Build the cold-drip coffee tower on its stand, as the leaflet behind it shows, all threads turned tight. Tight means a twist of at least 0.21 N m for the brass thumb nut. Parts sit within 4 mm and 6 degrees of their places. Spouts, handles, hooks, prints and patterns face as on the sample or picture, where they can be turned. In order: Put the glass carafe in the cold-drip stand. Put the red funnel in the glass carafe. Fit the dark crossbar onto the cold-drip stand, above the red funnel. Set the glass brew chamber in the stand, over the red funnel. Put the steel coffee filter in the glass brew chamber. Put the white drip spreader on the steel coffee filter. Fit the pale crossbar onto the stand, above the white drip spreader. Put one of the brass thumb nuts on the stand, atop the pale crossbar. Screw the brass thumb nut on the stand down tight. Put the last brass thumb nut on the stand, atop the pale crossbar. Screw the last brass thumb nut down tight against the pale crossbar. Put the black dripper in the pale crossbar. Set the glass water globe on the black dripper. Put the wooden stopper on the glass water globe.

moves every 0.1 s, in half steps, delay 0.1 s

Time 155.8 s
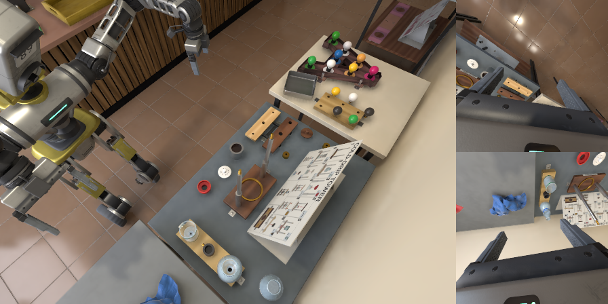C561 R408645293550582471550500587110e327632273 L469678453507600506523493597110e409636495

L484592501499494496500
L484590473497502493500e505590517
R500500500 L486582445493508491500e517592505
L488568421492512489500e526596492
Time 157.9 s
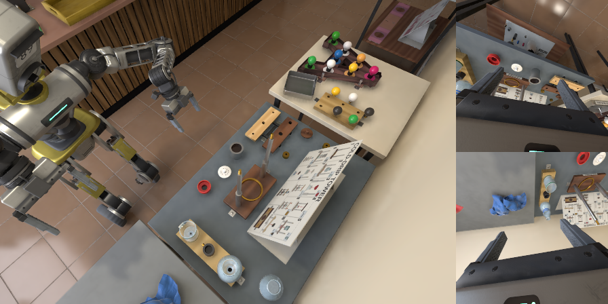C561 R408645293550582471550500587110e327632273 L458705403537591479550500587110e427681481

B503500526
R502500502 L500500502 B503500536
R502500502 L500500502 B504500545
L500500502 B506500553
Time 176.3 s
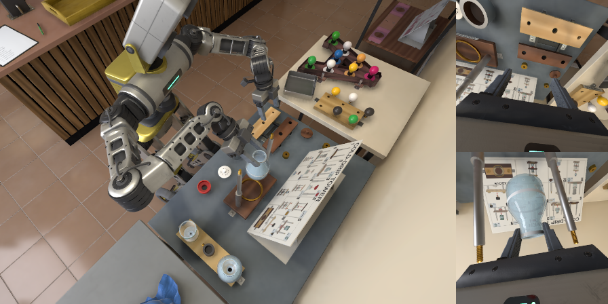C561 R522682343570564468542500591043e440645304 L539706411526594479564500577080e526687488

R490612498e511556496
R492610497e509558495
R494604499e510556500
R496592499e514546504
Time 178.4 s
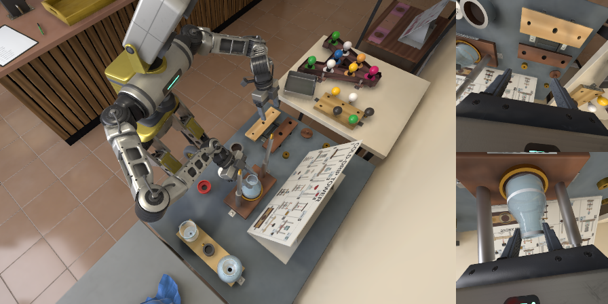C561 R520725343571563467542500591043e444667304 L539706412526594478564500577080e526687488

R500500500
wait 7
R500500500500500500515
hold
hold
hold
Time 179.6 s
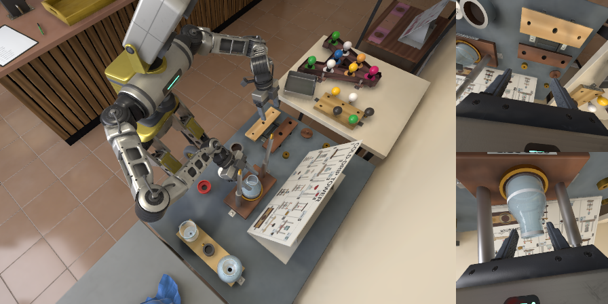C561 R520725343571563467542500591058e444667304 L539706412526594478564500577080e526687488

R498498502
R489492504
R478482509 L498500498
R461466518 L489502490e505490497
R446448524500502500503 L477506480500502500500e509480491
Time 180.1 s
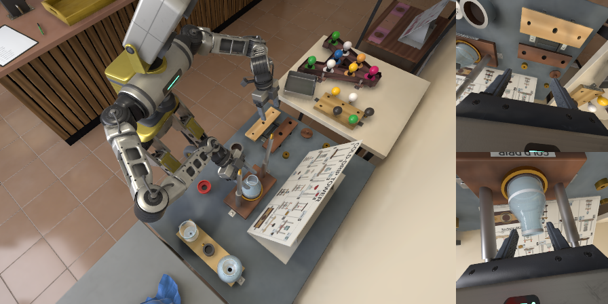C561 R518723344571563467542500591058e443666303 L539706411526594478564500577080e526687488

R441428515 L457518463500510500500e511480480
R446414497500500500505 L439530448500518500500e510494463
R457404479 L427536436500518500500
R470410471500500502504 L422538431500516500500
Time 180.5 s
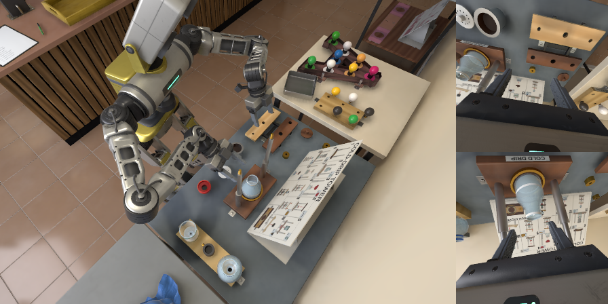C561 R506709347571563467542500591066e437660301 L531710404525594477569500572080e528684483

R487446480 L418540430500518500500
R499482492 L425538438500520500500
R502498498 L455522463498514502500
L484506485
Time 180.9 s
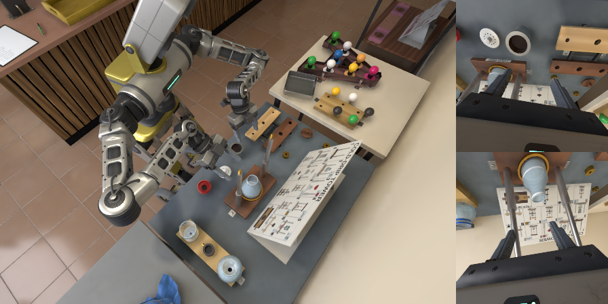C561 R502697343570563467542500591070e429653298 L513719388521594474579499561080e527690466

hold
L500500500500500500500
R500498500500500500513
R500488500
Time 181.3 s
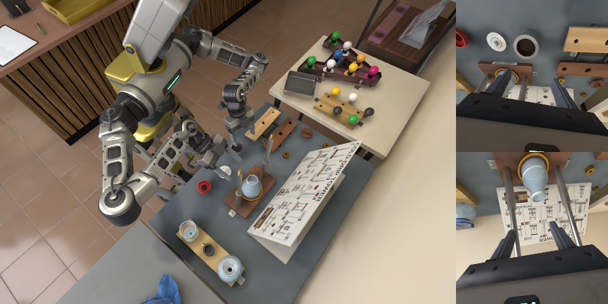C561 R502697343570563467542501591070e429653298 L512719388521594473579500561080e527691466

R500472500e496482501 L500500500
R499448496e486468502 L491500493500502500500
R498428488e472462500 L479506480500506500500
R494416471e452468496 L462516462500512500500
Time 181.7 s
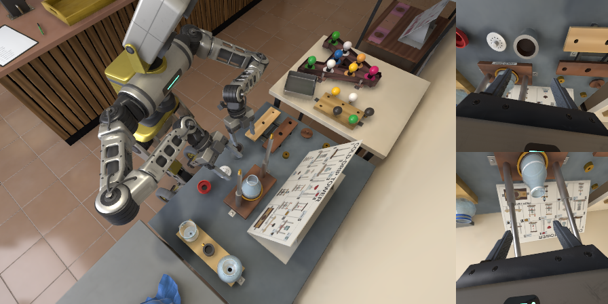C561 R502691342570563467542501591083e427650298 L512719387521594473580500560080e527691465

R489412454e434478494 L444526447500516500500
R482422436e418494493 L429534436500520500500
R473430427 L422538431500522500500
R463436425 L420538429500524500500
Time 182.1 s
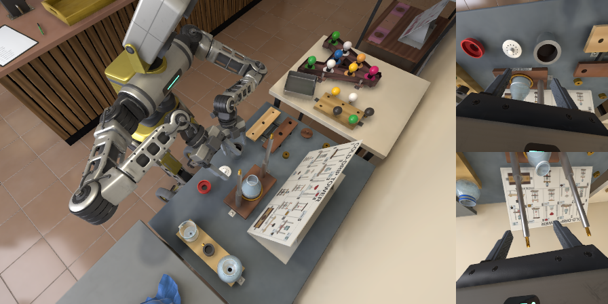C561 R500673333570563467542500591083e414645297 L501724377518594471586500551080e524693453

R455436428 L420538431500524500500
R451442427 L418538430500522500500
R451458423 L420536431500522500500
R462500421 L427534436498522500500
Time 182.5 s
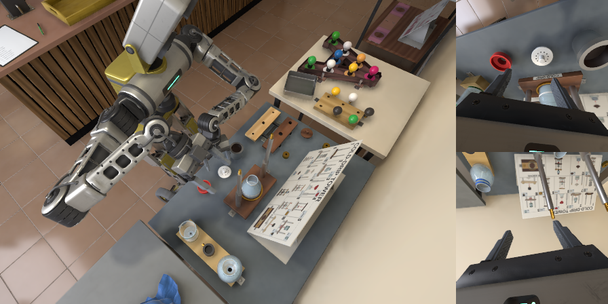C561 R489658316570563467542500591083e392651298 L481733360512594469594499534080e513698433

R476540421 L438530446498520502500e461502451
R491570430 L458524461500512502500e473500467
R501586441 L475516476
R510594451 L489510490500502500500
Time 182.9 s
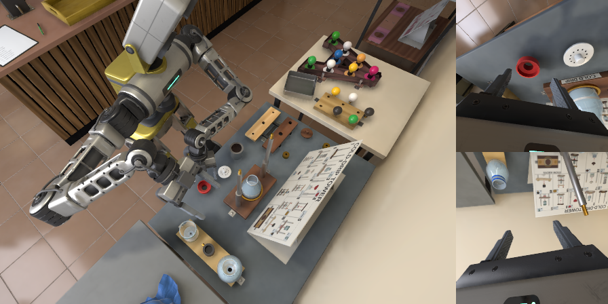C561 R485668300570563467542500591083e381660301 L470739349508594468597500523080e507698425

R511596455
R511596459
R510594461
R510588465
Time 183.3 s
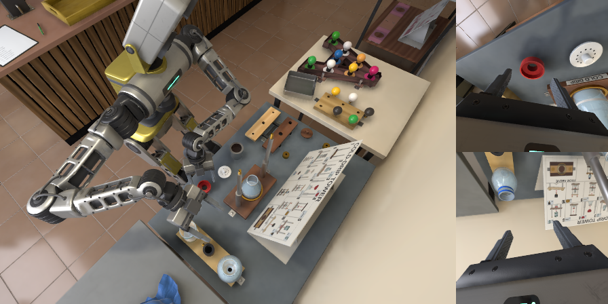C561 R488688290570563467542501591083e378662302 L469740349508594467598500522080e506698425

R508576473
R504554485
R501534494
R500514498
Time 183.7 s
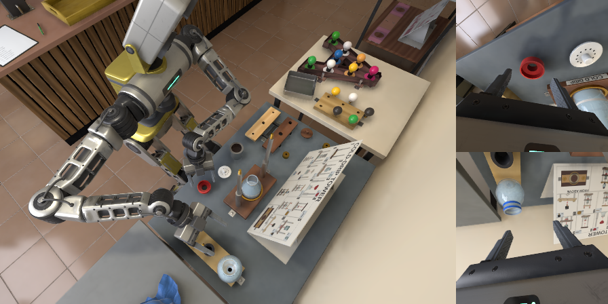C561 R489703285570563467542500591083e378663302 L469740349508594467597500522080e506698425

hold
hold
hold
L500504498
L500512498498500500497
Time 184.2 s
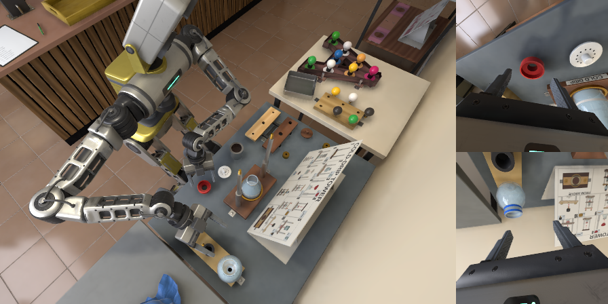C561 R489704285570563467542501591083e379663302 L469740349508594467597500522080e506698425

L501524496
L501532494
L501536492
L501536494
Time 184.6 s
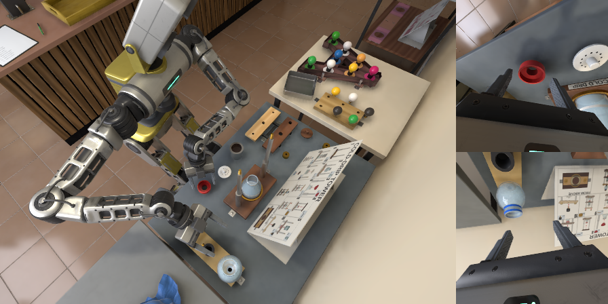C561 R489704285570563467542501591083e379663302 L469746347508594467597500522077e505701426

L501528494
L501516496
hold
L500502500
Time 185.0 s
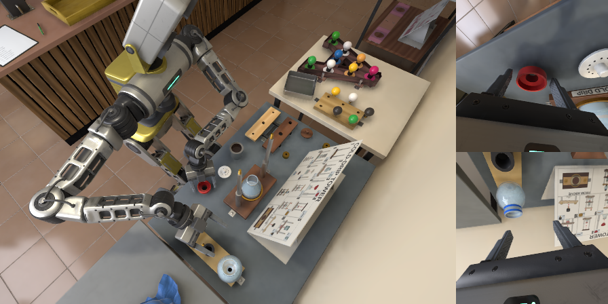C561 R489704285570563467542501591083e379663302 L470750347508594466597500522077e504702426

L500500500500500500460
L500500500500500500460
L500500500500500500460
L500500500500500500490
L500500500500500500490
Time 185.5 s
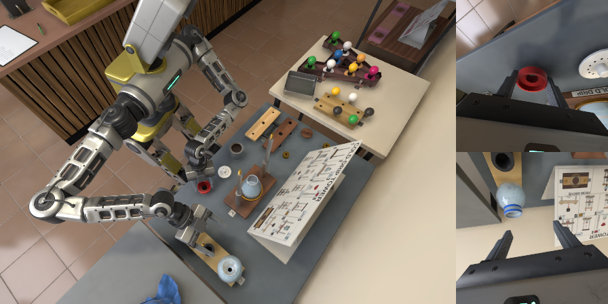C561 R489704285570563467542501591083e379663302 L470750347508594466597500522056e504702426

L500500500500500500490
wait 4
L500488500500498500500
L504472501
L515446504500492500500
L531428507500486500500
L553420512500482500500e533464507
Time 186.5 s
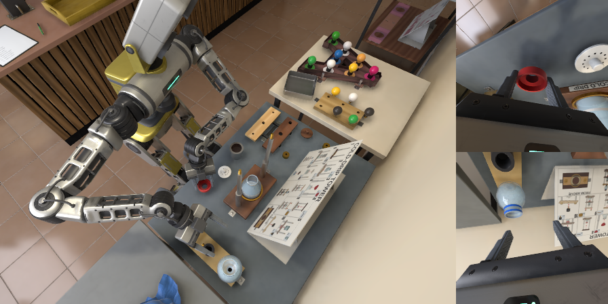C561 R489704285570563467542500591083e379663302 L472742347509594467596500526056e506699426

L570422517500480500500e540462516
L582424521500476500500e539464520
L583426523500472500500
L586430518500470500500
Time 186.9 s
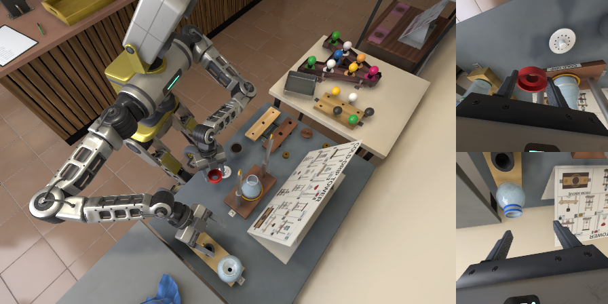C561 R489704285570563467542500591083e379663302 L485728350513594468592500539056e513693428

L590436506500468500500
L596452483502466500500
L597470465500464500500
L579488460500466498500
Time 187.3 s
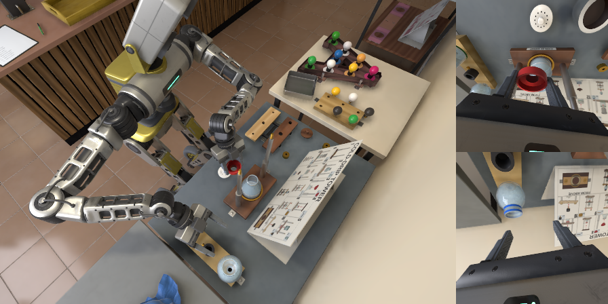C561 R489704285570563467542501591083e379663302 L504714351520594472580501559056e518686430

L560500465500470498500
L541510474498480498500
L525516484498490500500
L511512494500496500500
